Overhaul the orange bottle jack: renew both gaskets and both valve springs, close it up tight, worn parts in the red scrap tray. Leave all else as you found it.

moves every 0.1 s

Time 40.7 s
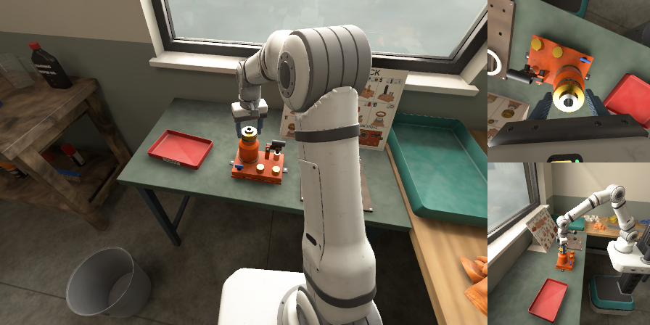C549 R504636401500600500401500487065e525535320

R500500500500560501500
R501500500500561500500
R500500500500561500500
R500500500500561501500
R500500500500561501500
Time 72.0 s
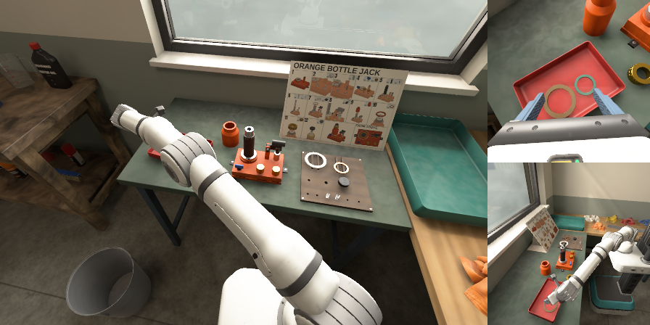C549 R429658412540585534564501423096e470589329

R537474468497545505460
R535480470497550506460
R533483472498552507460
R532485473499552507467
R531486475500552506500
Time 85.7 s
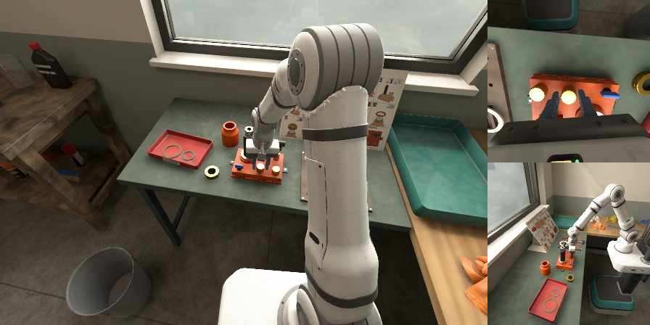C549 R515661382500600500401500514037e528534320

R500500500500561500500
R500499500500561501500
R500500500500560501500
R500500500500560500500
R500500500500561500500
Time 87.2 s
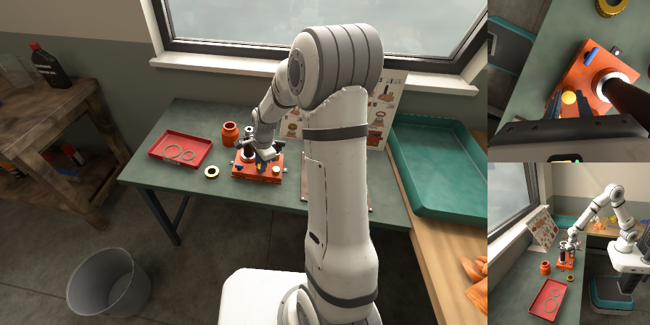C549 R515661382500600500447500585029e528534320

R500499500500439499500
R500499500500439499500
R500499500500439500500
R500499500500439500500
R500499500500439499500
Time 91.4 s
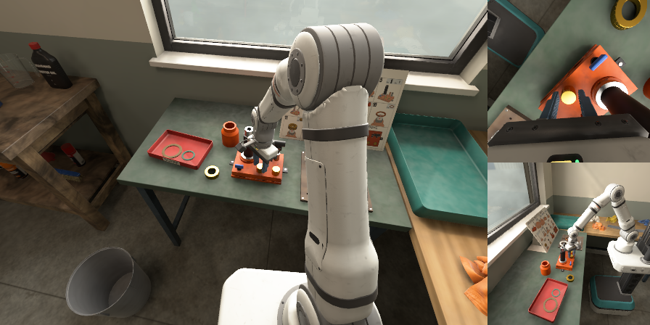C549 R515661382500600500449500586037e528534320

R500500500500561500500
R500500500501561500500
R500499500501557500480
R500499500500536501500
R500500500500514501500
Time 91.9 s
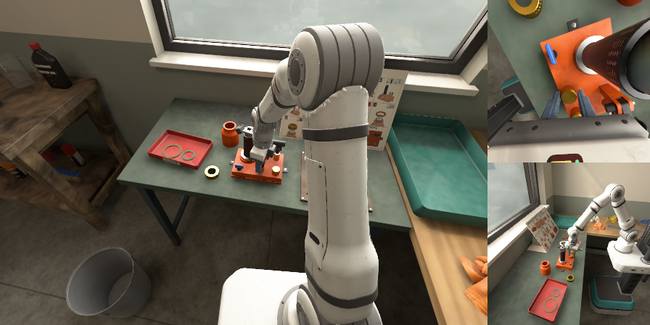C549 R515661382500600500543500590030e528534320

R500500499500503500500
hold
hold
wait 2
R500500499500476500500
R500500499500452500500
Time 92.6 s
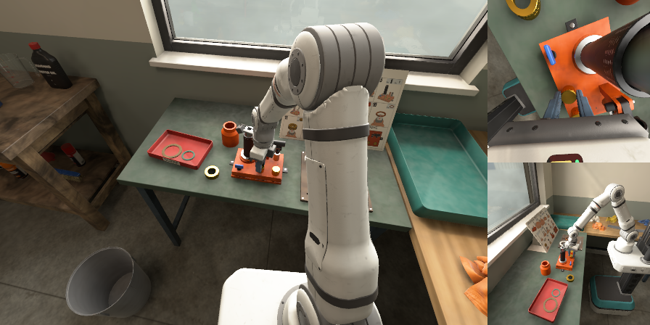C549 R515661382499600500533500594029e528534320

R500500499500442499500
R500500500500442499500
R500500500500442500500
R500500500500442500500
R500500500500442500500
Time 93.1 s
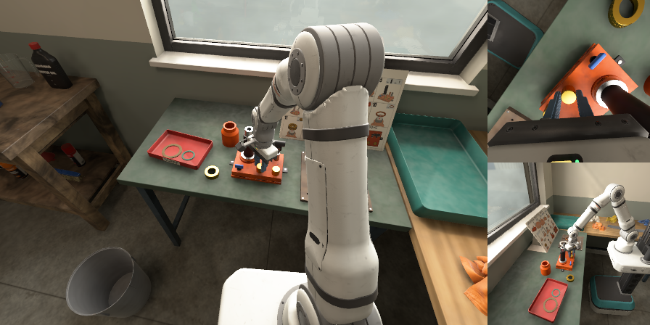C549 R515661382500600500434500575029e528534320

R500500500500441500500
R500500500500441500500
R500500500500442500500
R500500500500442499500
R500500500500442499500
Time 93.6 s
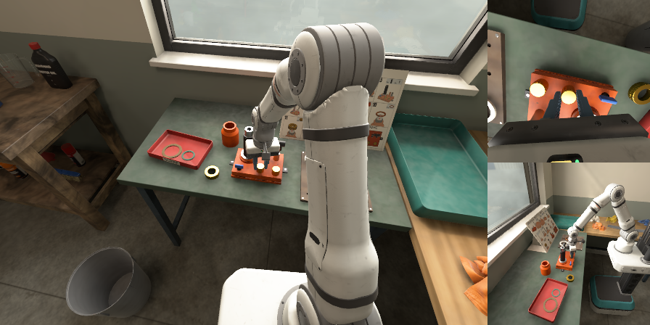C549 R515661382500600499403500477029e528534320

R500500500500442500500
R499500500500441499500
R499500500500441499500
R499500500500442500500
R499500500500442500500
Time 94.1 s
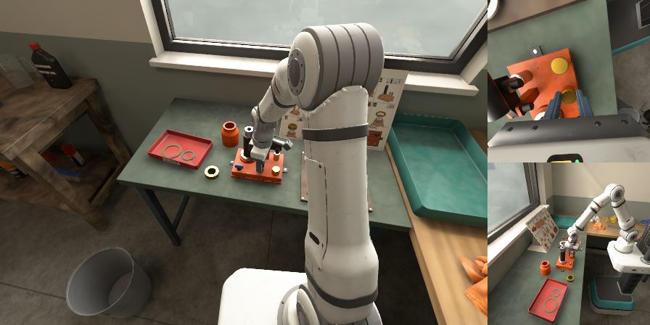C549 R515661382500600499474500403029e528534320

R499500500500442500500
R499500500500442500500
R499500500500441500500
R499499499500441500500
R499499499500442500500
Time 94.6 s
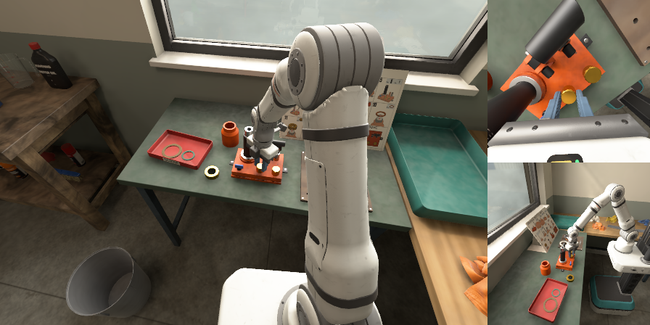C549 R515661382500600500573500431029e528534320

R499497499500442500500
R499496499500446500500
R500497499500465500500
hold
hold
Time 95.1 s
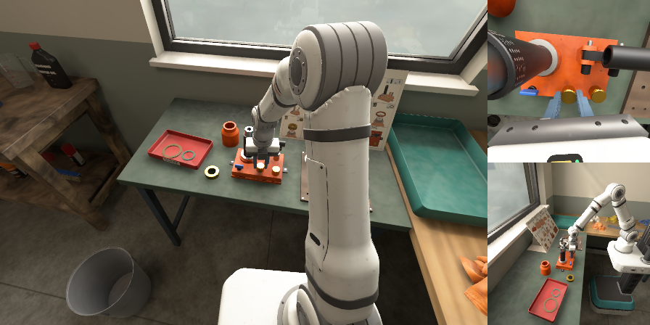C549 R515660382500600500600500498029e528533319

R500500500
R500498500
R500490500
R500481499
R499478495500504500500
R497481489500510500500
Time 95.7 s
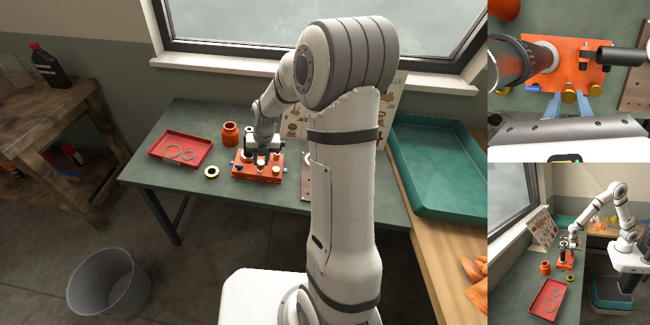C549 R515653381500600500600500496029e529531315

R495493478500520500500
R493506469500529500500
R493520469500535500500
R494529475500536500500
R497534485500530500500
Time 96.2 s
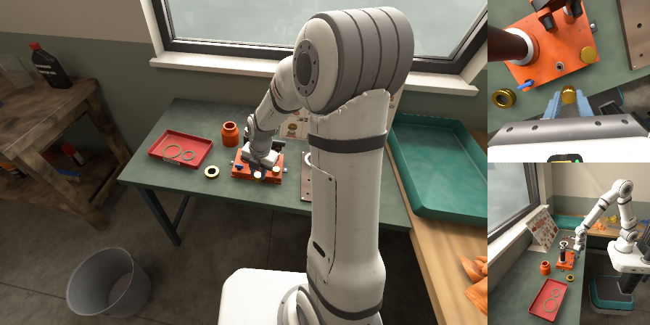C549 R512659368501600501584500446029e527528310

R499533493500521500500
R500526498500511501500
R500517499500504501510
R500509500500501500509
hold
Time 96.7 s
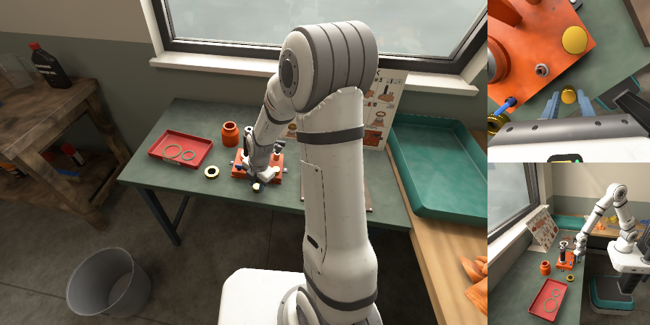C549 R512671366500600500571500430038e525533318

R500501500
hold
R500500500
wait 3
R500488500
R500475502500504500500
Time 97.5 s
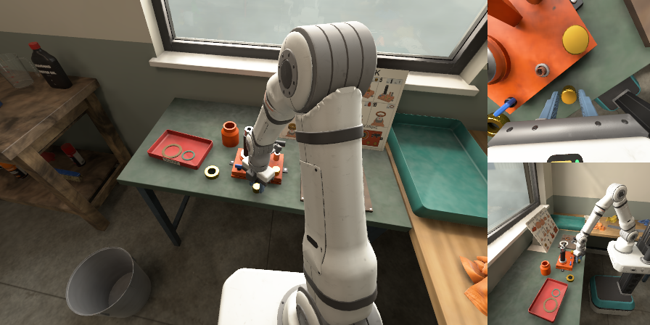C549 R512670366500600500572500430038e525532317

R502465509500519500500
R505462518500534500486
R507464526500542500500
R507471528500543501500
R505486526500537501500
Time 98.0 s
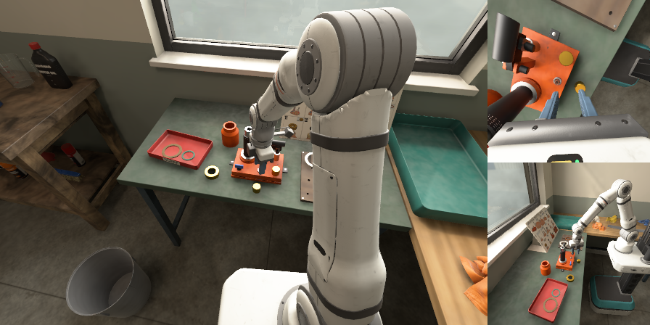C549 R514651376500600500521500402038e529528311

R504502520500529500500
R503519512500522500500
R501530506500516500500
R500529502500509500500
R500522501500503500476
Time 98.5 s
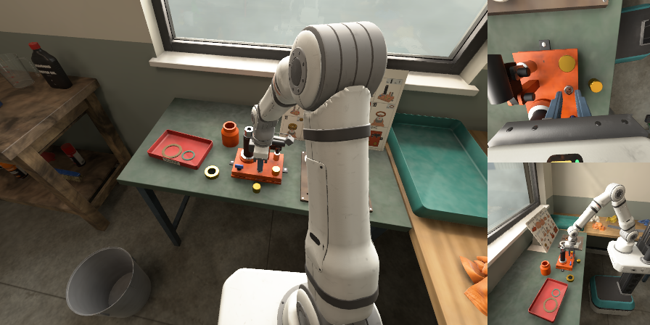C549 R515661382500600500484500401024e528534320

R500512499
R500505499
hold
hold
hold
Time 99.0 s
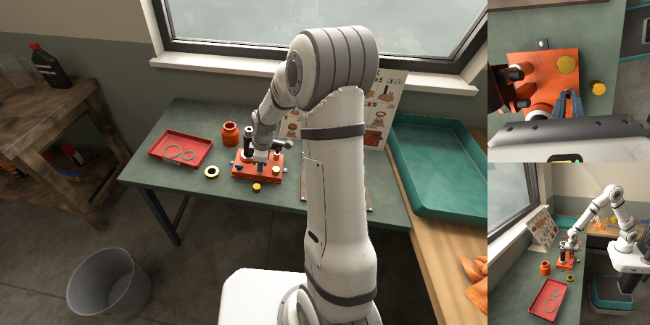C549 R515663382500600500483500401010e528535322

R500490500
R499477500
R495461501
R489453502
R474458507
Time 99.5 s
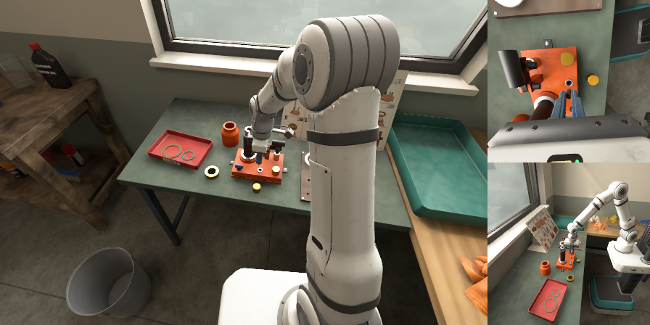C549 R513649383500600500483500401010e528530314

R461471510500501500500
R450486513500503500500
R446496514500506500500
R445503515500516500500
R446507515500527501500
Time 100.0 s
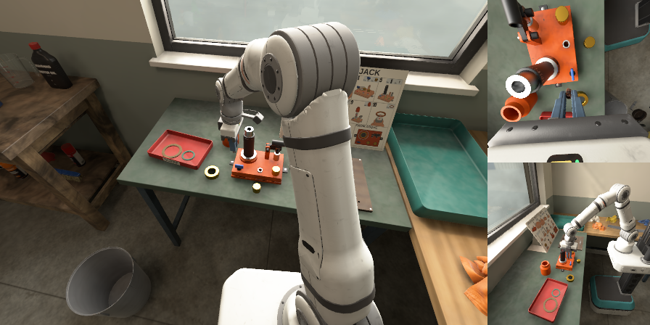C549 R488642390501600500472500404010e518534317

R446509515500535501500
R446510515501538501500
R446511515501539501500
R447512514500540501500
R447513514500540501500
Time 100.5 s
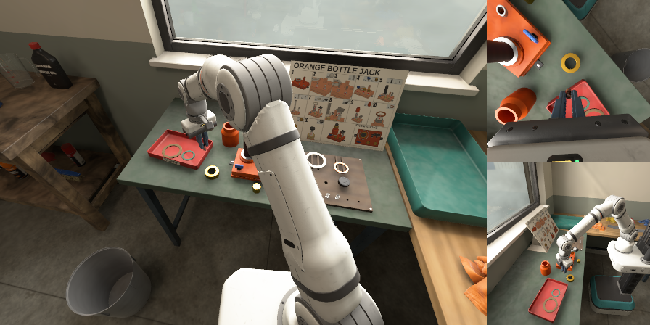C549 R459647397500600499417500444010e502548326

R447515514501540501500
R448519514501539501500
R452523513500536501500
R462530511500527500500
R473534507501517500500
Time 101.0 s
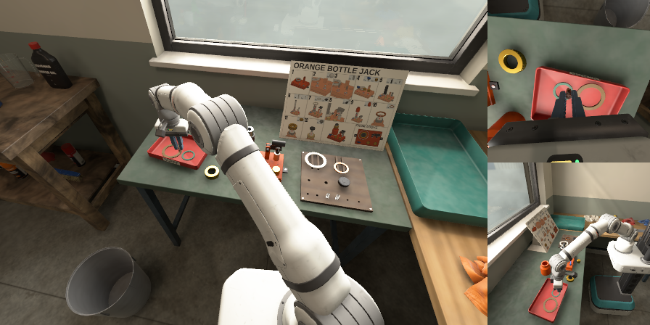C549 R433659404501600499400501506010e486571334

R486529503501508501500
R496520502
R501510501
R501504500
hold
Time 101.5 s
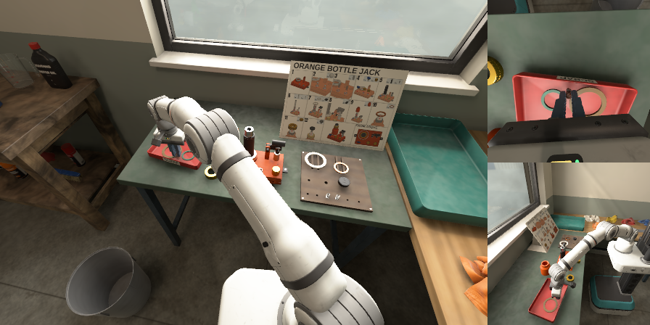C549 R429669405500600500401500513010e483578336

hold
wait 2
R500500500500500500510
R500500500500500500509
hold
hold
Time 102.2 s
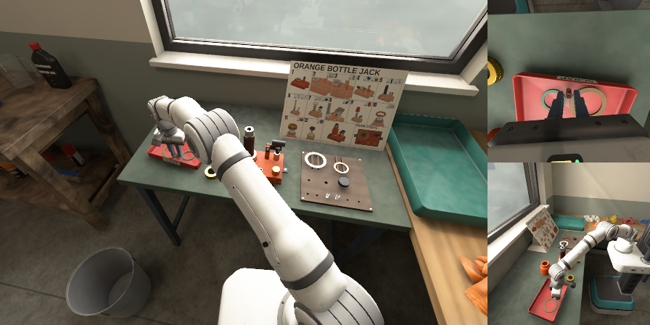C549 R429669405500600500401500513019e483578336

hold
hold
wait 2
R501488500
R503476499
R512466496
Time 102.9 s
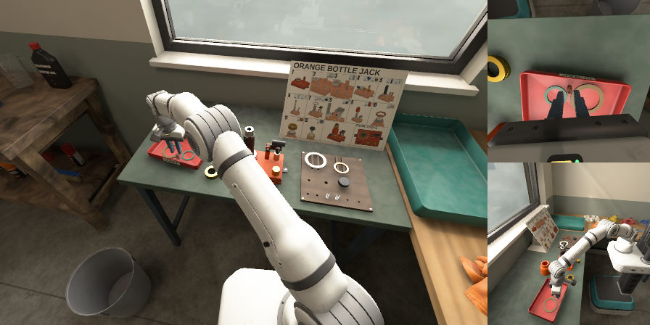C549 R430664405500600500401500513019e484575335

R522463492500500500505
R534467488
R543475485
R549484484
R551489484499499499500
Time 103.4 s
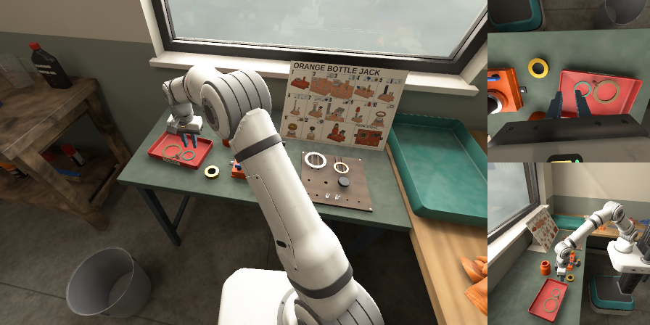C549 R451648398500600500401499513024e496553328

R551493483499496499500
R551495483500493500500
R551496483500488500500
R552497483499484499500
R551499483499483499500
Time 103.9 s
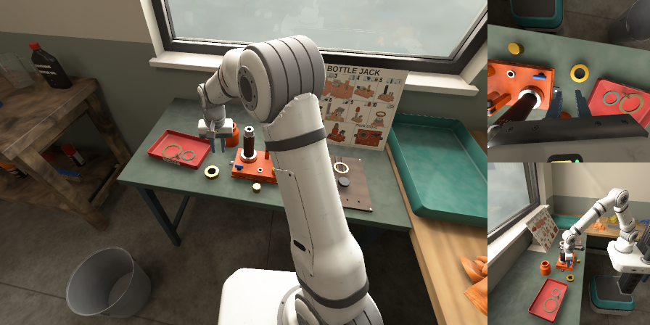C549 R479646389500600500400500492024e512538319

R551500483500482499500
R552501483500482499500
R552501483500482499500
R551501483500482500500
R551501483500482500500
